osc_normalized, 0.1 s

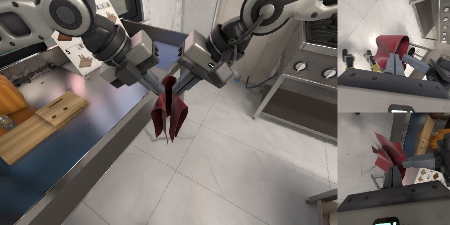R 398 -24 240, 15 54 -83, 1 84 55, 2. L 398 25 240, 14 -54 -83, 0 -83 55, 2. Base. Head 0 49. Camera 119 0 472, 66 0 -75, 0 -100 0

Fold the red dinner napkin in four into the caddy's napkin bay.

[0.000, 0.000, 0.000, 0.000, 0.000, 0.000, 0.99, 0.000, 0.006, 0.003, 0.000, 0.000, 0.000, 0.99, -0.001, 0.000, 0.050, 0.000, 0.000]
